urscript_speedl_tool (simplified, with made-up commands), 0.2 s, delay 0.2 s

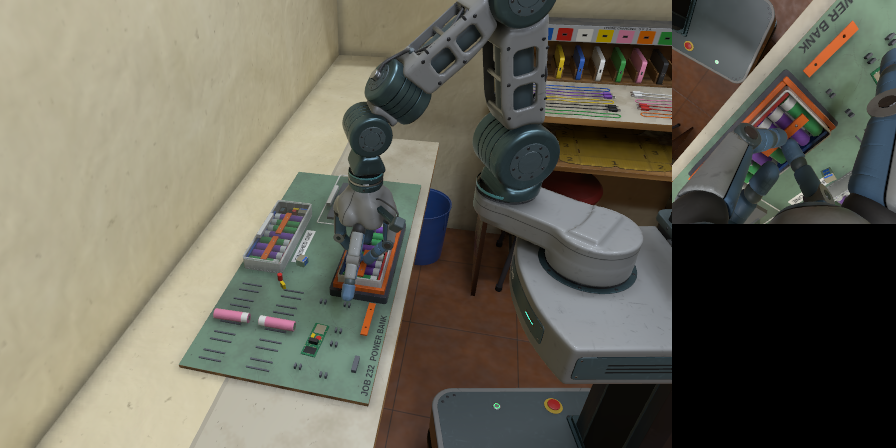R 32 622 750, -2 100 1, -97 -2 26, 0, tips 0 -8 157, 126 0 136, 0 9 157, -20 0 125. Base. Camera 686, -2 59 81, 100 3 0

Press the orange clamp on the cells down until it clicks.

speedl(in_tool([0.003, -0.003, 0.008, 0.00, 0.00, 0.00]), a=5)
rq_move(255)
set_thumb([0.000, 0.011, 0.003])
set_index([0.000, 0.000, 0.000])
set_middle([0.000, 0.000, 0.000])
set_ring([0.000, 0.000, 0.000])
set_base([0.000, 0.000, 0.00])
